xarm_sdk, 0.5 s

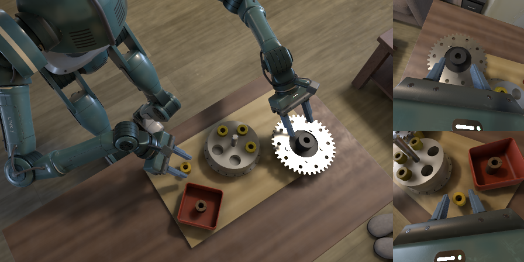R 521 -85 51, 60 37 -71, 52 -85 0, 46. L 688 217 109, 66 -11 -74, -17 -99 -1, 60. Base. Camera 780 -288 1048, -29 28 -92, 72 70 -1
right.set_servo_cartesian([520.9, -84.7, 50.5, -179.6, -44.5, 31.3])
right.set_gripper_position(352)
left.set_servo_cartesian([687.5, 217.4, 109.2, -179.2, -42.3, -10.4])
left.set_gripper_position(463)
base.move(0.0, 0.0, 0.0)

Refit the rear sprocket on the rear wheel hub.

right.set_servo_cartesian([520.9, -84.7, 43.5, -179.6, -44.6, 31.2])
right.set_gripper_position(43)
left.set_servo_cartesian([687.4, 217.3, 109.4, -179.2, -42.3, -10.4])
